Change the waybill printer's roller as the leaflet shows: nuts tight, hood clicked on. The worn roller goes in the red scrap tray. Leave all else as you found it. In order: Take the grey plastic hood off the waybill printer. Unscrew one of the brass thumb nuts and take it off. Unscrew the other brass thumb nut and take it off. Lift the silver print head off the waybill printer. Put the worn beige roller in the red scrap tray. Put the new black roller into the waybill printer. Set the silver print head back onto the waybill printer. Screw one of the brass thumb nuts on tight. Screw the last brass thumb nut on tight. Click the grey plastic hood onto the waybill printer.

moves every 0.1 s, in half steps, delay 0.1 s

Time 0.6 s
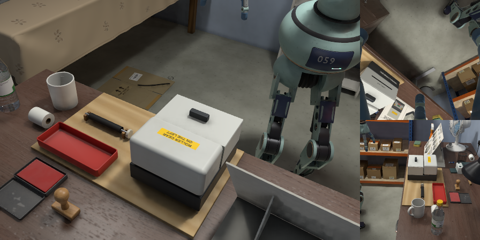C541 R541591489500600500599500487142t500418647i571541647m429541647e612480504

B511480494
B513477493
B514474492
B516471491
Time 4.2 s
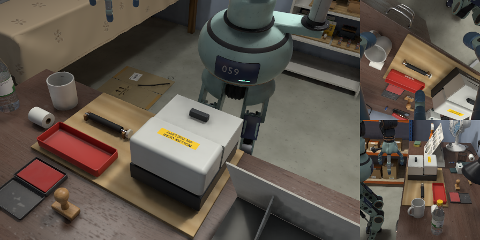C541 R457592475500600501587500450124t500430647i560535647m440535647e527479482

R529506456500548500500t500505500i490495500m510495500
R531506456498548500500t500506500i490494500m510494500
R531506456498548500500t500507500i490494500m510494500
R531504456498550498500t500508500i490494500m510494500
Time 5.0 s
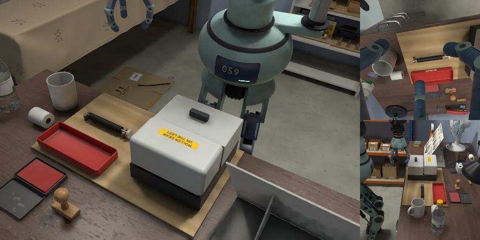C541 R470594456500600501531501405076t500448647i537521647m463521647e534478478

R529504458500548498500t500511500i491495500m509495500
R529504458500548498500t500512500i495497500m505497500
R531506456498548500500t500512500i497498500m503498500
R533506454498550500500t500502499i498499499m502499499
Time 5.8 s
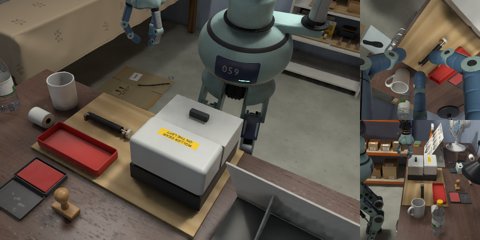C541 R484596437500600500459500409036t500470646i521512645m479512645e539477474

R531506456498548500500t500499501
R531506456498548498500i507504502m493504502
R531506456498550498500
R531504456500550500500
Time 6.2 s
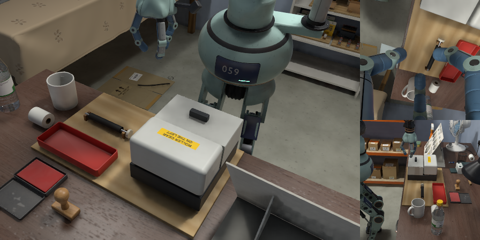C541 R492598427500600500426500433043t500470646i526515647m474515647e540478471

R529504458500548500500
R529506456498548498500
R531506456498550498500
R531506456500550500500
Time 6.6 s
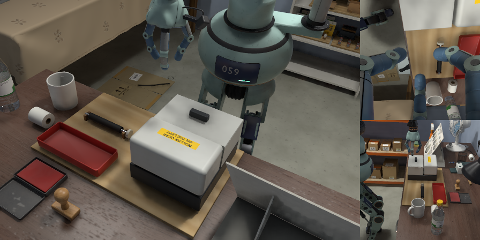C541 R498599417500600500407500464044t500470646i526515647m474515647e540479467

R531504456500548500500
R531506456498548498500
R529506458498548500500
R529504458498548500500
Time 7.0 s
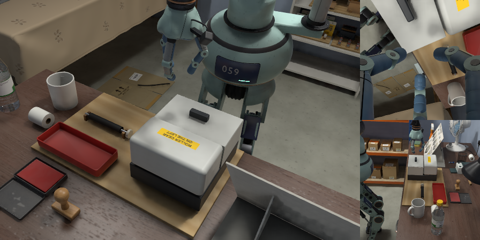C541 R504600409500600500400500496044t500470646i526515647m474515647e541480464

R531506456498548498500
R531506456500550498500
R529504458500548500500
R524504465498540500500
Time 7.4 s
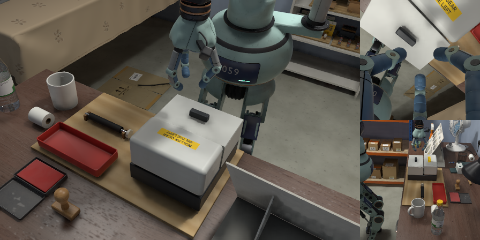C541 R511601400500600501405500532044t500470646i526515647m474515647e541482459

R519504474498530500500
R510502485500516500500
hold
hold
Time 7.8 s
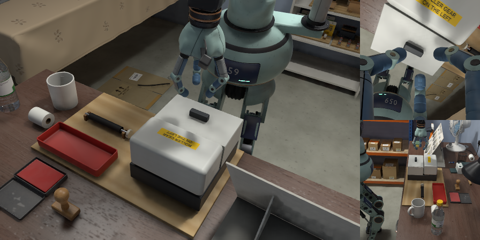C541 R514602395500600501413499549044t500470646i526515647m474515647e542484456

hold
R505510507
R510524513
R516540520
R521550526500498500500
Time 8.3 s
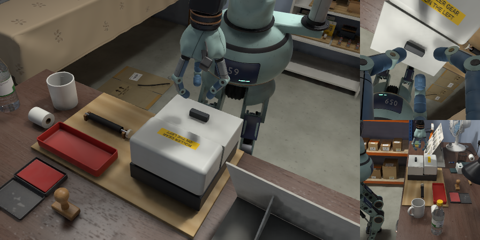C541 R516605397500600500413499549044t500470646i526515647m474515647e542484455

R519548522
R514544517
R509540509
R502536504
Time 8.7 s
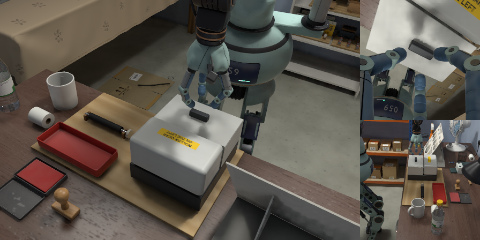C541 R519616401500600501413499548044t500470646i526515647m474515647e541487451

R500534500
R500534500
R500532500
R500526502
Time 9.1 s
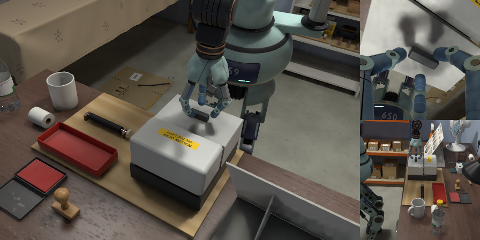C541 R519622401500600501413500548044t500470646i526515647m474515647e540489448

R500514502
hold
hold
Rt500505500i496498500m504498500
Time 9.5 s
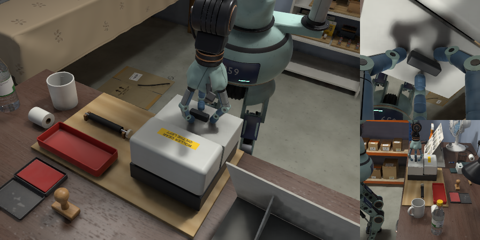C541 R520626402500600500413500548044t500470646i526515647m474515646e539491446

hold
Rt500505500i496497500
Rt500499500i496497500m504497500
Rt500499500i496497500m504497500
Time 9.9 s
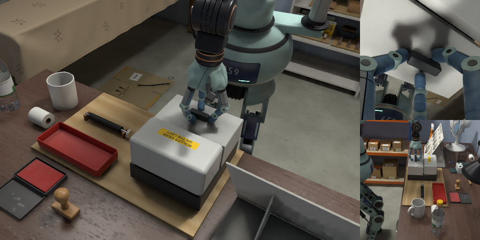C541 R520626401500600500413500548036t500474647i522513647m477513646e539491446

Ri496498500m504497500
Ri495498500m504498500
Ri495498500m505498500
Ri495497500m505498500
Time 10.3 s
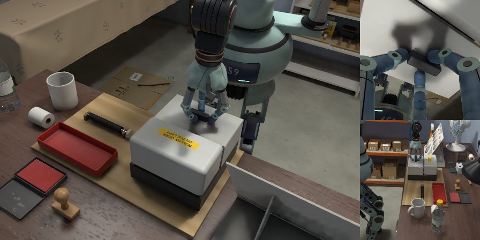C541 R519626402500600500413500548030t500473647i518510647m481511647e539491446

Ri500500499m504497500
Ri501500499m504497500
Rm504497500
Rm505497500
Rm505497500
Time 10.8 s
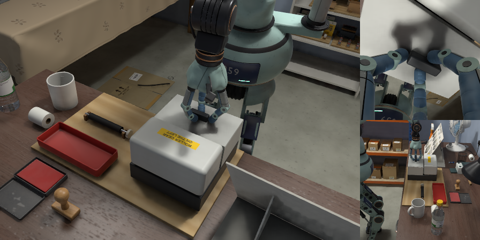C541 R520626402500600501413499548025t500473647i519510647m488507647e539491446

Rm505497500
Rt500507497i491496496m509495494
Rt500520491i476487485m523486482
Rt500531483i464480472m534480467
Rt500531482i463480469m536480465
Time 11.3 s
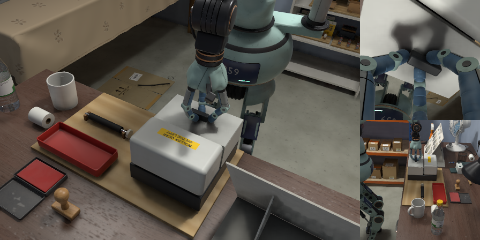C541 R520626402500600501413500548019t500477645i516508645m491504646e539491446

Ri464480470
hold
Rt500529483
hold
R498494498
R498486498
R498476500
R500474502
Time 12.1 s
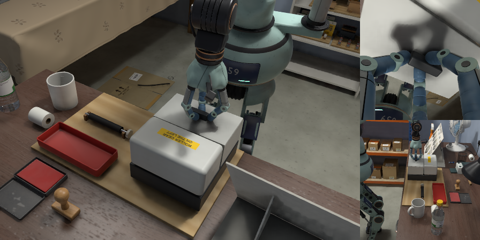C541 R519624401500600500413500548018t500477645i516508645m491505645e539490446

R502462502
R500442500
R498426502t500529484i464481470m536482467
R494418505
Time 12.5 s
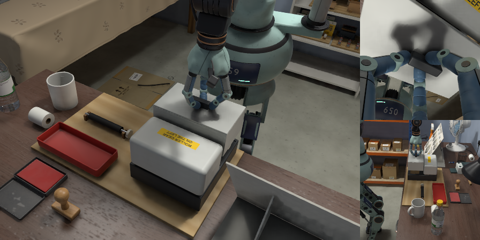C541 R519614402500600500413500548018t500477645i516508645m491505645e541486452

R476432519
R449460542
R428484559
R419496566
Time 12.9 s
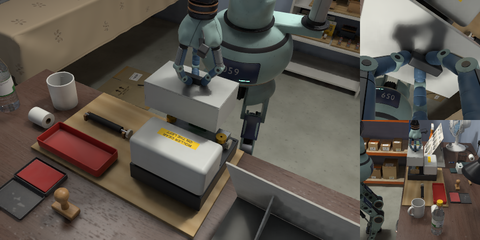C541 R512602408500600500413500548018t500478645i516509645m491505646e543481462

R417500566
R417500566
R419500566500498502500
R419500568
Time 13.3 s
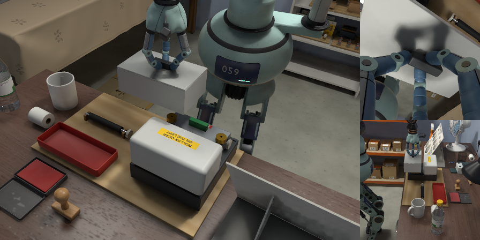C541 R494602422501600500412501548018t500478645i516509645m491505646e539480467

R417500568
R419502566502500504500
R423516561
R428540557
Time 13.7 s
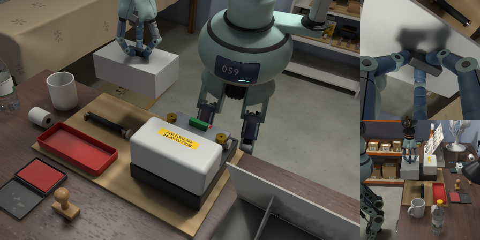C541 R474604438500600500412500548018t500478645i516509645m491505646e530482470

R447566542
R469590526i463481469
R487598510
R496596502
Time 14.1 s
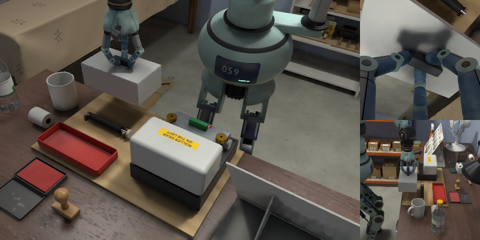C541 R466618444500600500412500548018t500478645i516509645m491505646e519487467

R502582500
R502556500
R502532500
R502512500
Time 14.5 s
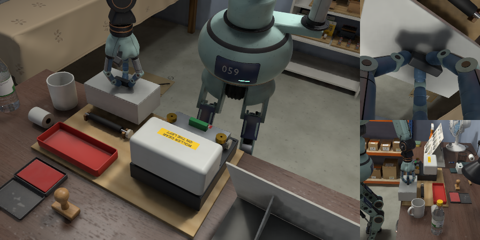C541 R466634444499600500412499548018t500478645i516509645m491505646e508497461

hold
Rm537482466
hold
R500504500
R498516502
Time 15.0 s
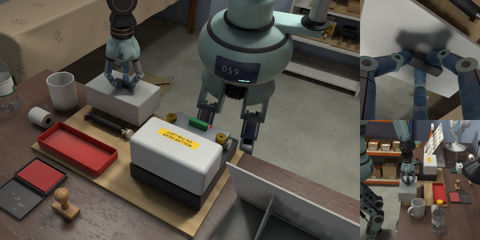C541 R466635444499600500412499548018t500478645i516509645m491506646e508497460

R498524504
R499524506
R498518504
R500512504m536483468
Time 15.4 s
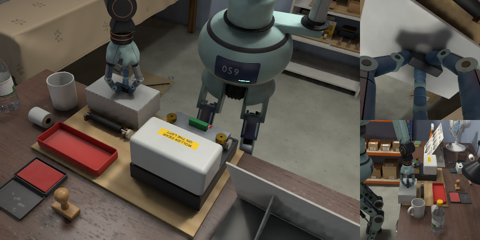C541 R466639445499600500412499548018t500478645i516509645m491505645e505500459

Rt500529483i464480470m535480466
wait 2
Rt500516493i479489488m520489486
Rt500501500i499500500m501500500
Rt500498500i501501500m498501500
Rt500497500i502502500m497502500
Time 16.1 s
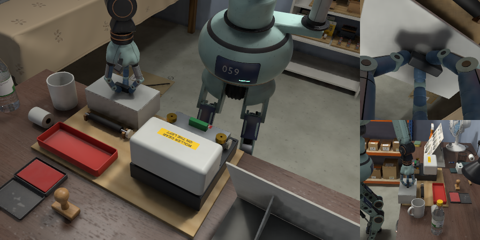C541 R466639445499600500412499548020t500476645i518509645m490505645e505500460

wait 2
Rt500497501i502502501
hold
Rm498502502
R502508502t500497502
R502500502t500496502m497503503
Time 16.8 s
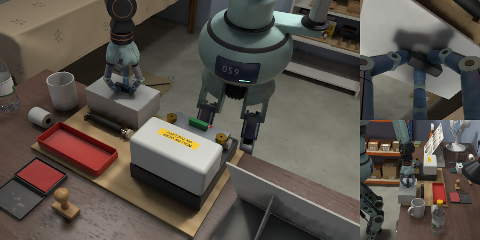C541 R466639445499600500412499548023t500475644i519509644m489506644e505500460

R502486502i502503502
R500464502500510500500i501502501m497503502
R500438500500528500500t500503500i499500500m500501500
R513430488498550500500t500506499i500499499m499500499
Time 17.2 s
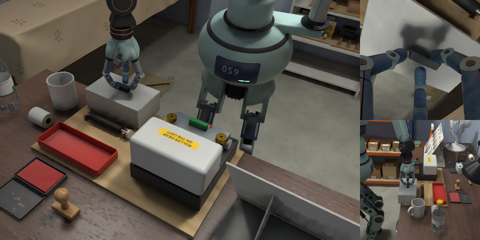C541 R466631445499600500417499556029t500472646i521512646m486509647e510495462

R531440468498568500500t500504500i501500500m492504499
R548458448496576500500t500500501m491504500
R561482435494572499500i502502501
R566498430494568499500
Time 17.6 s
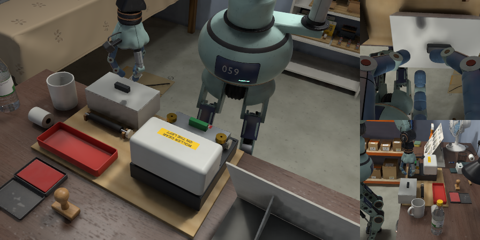C541 R474622437498600498451500587032t500475646i521512646m480512646e518489463

R568502428494568499500
R568500430494566499500t500499500m499501500
R568500430492566497500
R563500432492564497500
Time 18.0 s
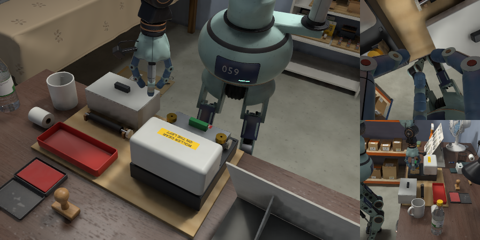C541 R490622420496600495505505600036t500474646i522513646m478513646e528488457

R557500439494558497500
R547500450494546497500
R532500466496532496500
R518500482498518498500
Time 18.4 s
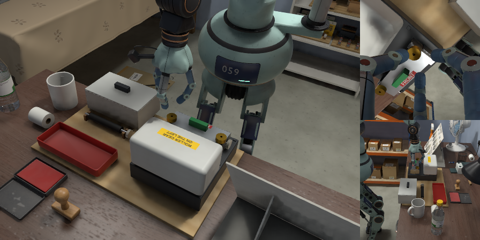C541 R500622410496600493537508593036t500474646i522513646m477513646e532488454

hold
hold
hold
R500514500498506498500
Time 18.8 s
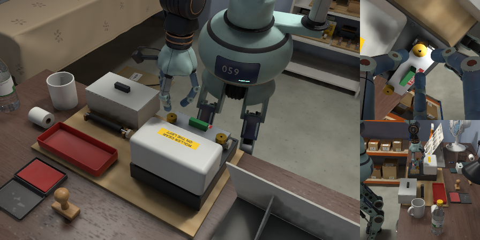C541 R501622408496600493542509591036t500474646i522513646m477513646e533488453

R502530498498510498500
R502538496500508500500
R500538496500504500500
R498534498
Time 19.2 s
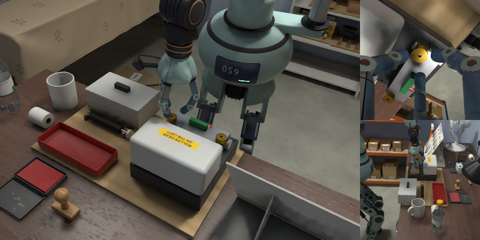C541 R502630408496600492547509588036t500474646i522513646m477513646e530492448

R498530498
R500518498
hold
Rt500498501
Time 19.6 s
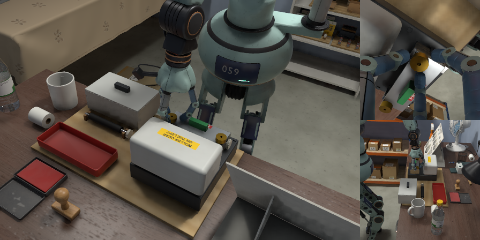C541 R502634408496600492547509588035t500475646i522513646m477513646e529494446

hold
Rt500503501i496498500m504498500
hold
Rt500505500i496497500m504498500
Rt500505500i496497500m504498500
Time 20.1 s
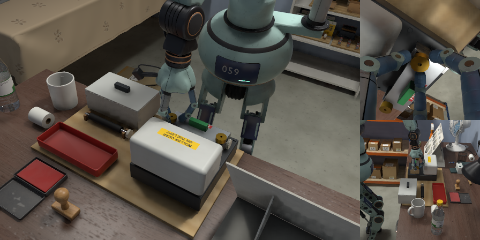C541 R502634407496600492547509588028t500478647i519511647m481511646e528495446

Rt500505500i496497500m503498500
Rt500500499i500500499m503498501
Rt500499499i501500499m501499500
Rt500507497i492495496m505497497
Rt500513496i486492494m510494494
Rt500512496
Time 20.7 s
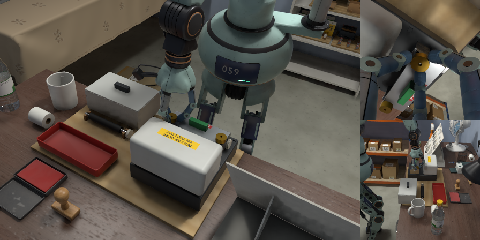C541 R502634407496600492547509588024t500480646i518510646m484510646e528495446

R500500500500496502500m510494495
R500500500502472504500
R500500502502442504500i488492494
R500500500505412506500i489491495
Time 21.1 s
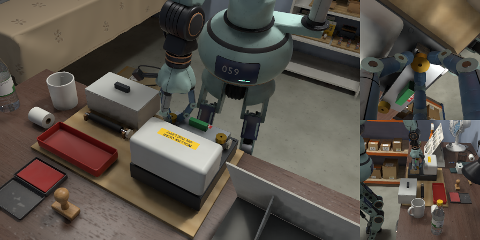C541 R501634407495600492539509592022t500481647i516511646m484509646e529495445

R500500500505392509500
R500500500505384509500i489490494m512496494
R500500500505382509500t500512495i487489493m514495494
R500500500505382509500t500513494i486488491m515493492
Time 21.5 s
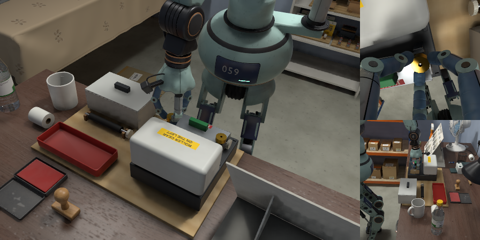C541 R501634407496600492466506594022t500482647i516511647m484509646e528495445

R500500500505384509500i485488491m516493492
R500500500505384509500t500513494
R500500500505384509500i485487490
R500500500505382509500
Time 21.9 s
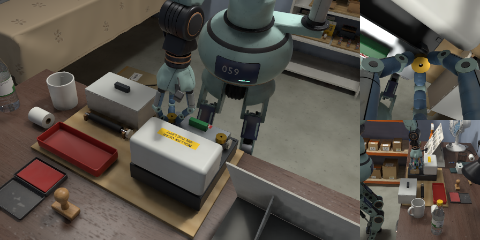C541 R501634407496600492406499533021t500483646i516511647m484509646e528495445

R500500500505380511500
R500500500505384511500
R500500498505384509500
R500500498505384509500
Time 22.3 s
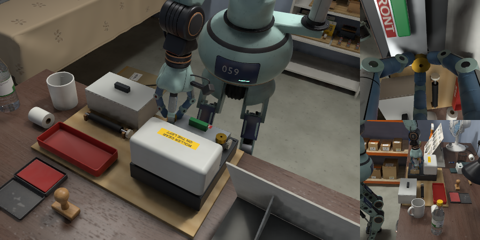C541 R501634408496600492415492448021t500483646i516510647m484510646e529495446

R500500498505384509500t500512495i485488491m518492491
R500500498505382509500
R500500498505382509500
R500500498505382511500
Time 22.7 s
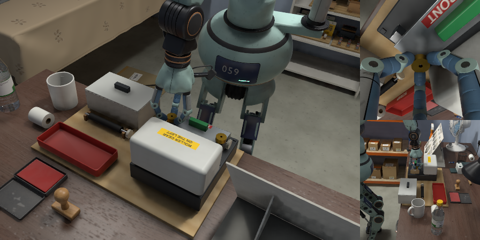C541 R501634408496600493498492400021t500483646i516510646m483510646e528495446

R502500498503384512500
R502500500505384509500
R500500500505382509500
R502502500505382509500
